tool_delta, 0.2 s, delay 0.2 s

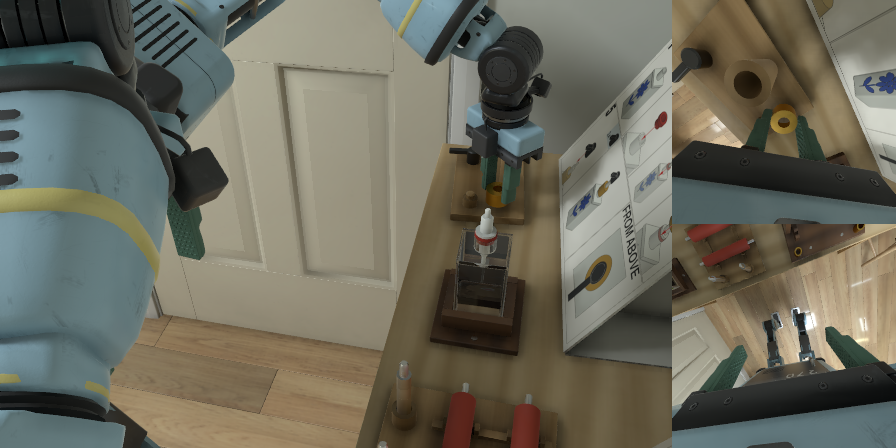R -157 352 357, 0 100 0, -37 0 -93, 110. L 202 653 860, 1 100 0, 51 0 -86, 34. Base. Camera 704, -4 64 77, 100 6 0

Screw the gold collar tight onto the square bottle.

R500500500 L495505410500500464494 B500500500
